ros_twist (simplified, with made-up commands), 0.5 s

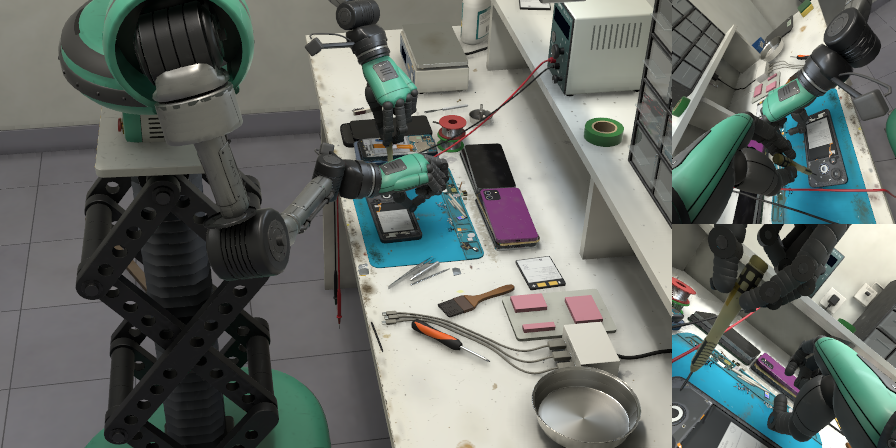R 427 52 814, 60 12 -79, 77 16 62, 15, tips 17 26 106, 17 68 108, 7 44 74, -10 40 66, -21 39 59. L 358 143 888, 8 -4 -100, -36 93 -6, 6, tips 15 -36 125, 24 -57 125, 6 -58 125, -10 -42 60, -22 -41 54. Base. Camera 75 -1509 1888, 9 81 -58, 99 -12 -1

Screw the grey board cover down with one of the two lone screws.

right_twist: {linear: {x: 0.000, y: 0.000, z: 0.000}, angular: {x: 0.00, y: 0.00, z: 0.00}}
right_gripper: {position: 0.015}
right_thumb: {thumb_x: 0.000, thumb_y: 0.000, thumb_z: 0.000}
right_index: {index_x: 0.000, index_y: 0.000, index_z: 0.000}
right_middle: {middle_x: 0.000, middle_y: 0.000, middle_z: 0.000}
right_ring: {ring_x: 0.000, ring_y: 0.000, ring_z: 0.000}
right_little: {little_x: 0.000, little_y: 0.000, little_z: 0.000}
left_twist: {linear: {x: 0.002, y: -0.009, z: -0.003}, angular: {x: -0.01, y: -0.01, z: 1.43}}
left_gripper: {position: 0.000}
left_thumb: {thumb_x: 0.000, thumb_y: 0.000, thumb_z: 0.000}
left_index: {index_x: 0.000, index_y: 0.000, index_z: 0.000}
left_middle: {middle_x: 0.000, middle_y: 0.000, middle_z: 0.000}
left_ring: {ring_x: 0.000, ring_y: 0.000, ring_z: 0.000}
left_little: {little_x: 0.000, little_y: 0.000, little_z: 0.000}
cmd_vel: {linear: {x: 0.000, y: 0.000}, angular: {z: 0.000}}
